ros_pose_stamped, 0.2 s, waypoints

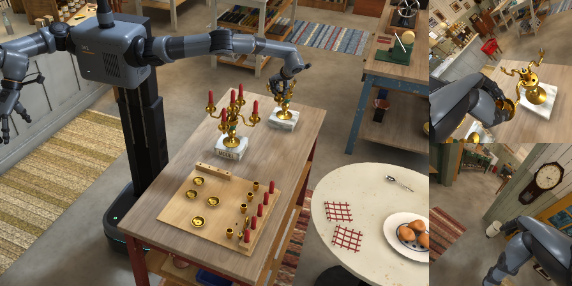R 606 -27 424, 0 0 -100, 100 0 0, 96, tips 17 -13 122, 29 106 123, 6 107 125, -18 107 121. L -226 703 239, 1 10 -99, 58 81 9, 19, tips 19 -29 123, 25 -64 124, 6 -64 124, -13 -41 57. Base. Camera 1337 959 1205, -73 -27 -63, -35 94 0
right_pose: {position: {x: 0.6064, y: -0.0266, z: 0.4239}, orientation: {x: -0.707, y: -0.707, z: 0.000, w: 0.000}}
right_gripper: {position: 0.0960}
right_thumb: {thumb_x: 0.0169, thumb_y: -0.0127, thumb_z: 0.1219}
right_index: {index_x: 0.0291, index_y: 0.1060, index_z: 0.1235}
right_middle: {middle_x: 0.0056, middle_y: 0.1070, middle_z: 0.1246}
right_ring: {ring_x: -0.0180, ring_y: 0.1068, ring_z: 0.1211}
left_pose: {position: {x: -0.2259, y: 0.7034, z: 0.2386}, orientation: {x: -0.303, y: -0.952, z: -0.051, w: 0.010}}
left_gripper: {position: 0.0187}
left_thumb: {thumb_x: 0.0185, thumb_y: -0.0291, thumb_z: 0.1230}
left_index: {index_x: 0.0251, index_y: -0.0645, index_z: 0.1243}
left_middle: {middle_x: 0.0056, middle_y: -0.0642, middle_z: 0.1243}
left_ring: {ring_x: -0.0134, ring_y: -0.0413, ring_z: 0.0575}
base: {forward: 0.0000, left: 0.0000, turn_left: 0.000}

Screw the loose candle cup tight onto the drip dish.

right_pose: {position: {x: 0.6066, y: -0.0263, z: 0.4238}, orientation: {x: -0.707, y: -0.707, z: 0.000, w: 0.000}}
right_thumb: {thumb_x: 0.0168, thumb_y: -0.0127, thumb_z: 0.1219}
left_pose: {position: {x: -0.2258, y: 0.7043, z: 0.2385}, orientation: {x: -0.377, y: -0.925, z: -0.050, w: 0.005}}
left_gripper: {position: 0.0045}
left_thumb: {thumb_x: 0.0156, thumb_y: -0.0372, thumb_z: 0.1205}
left_index: {index_x: 0.0251, index_y: -0.0589, index_z: 0.1226}
left_middle: {middle_x: 0.0056, middle_y: -0.0597, middle_z: 0.1224}
left_ring: {ring_x: -0.0133, ring_y: -0.0414, ring_z: 0.0572}
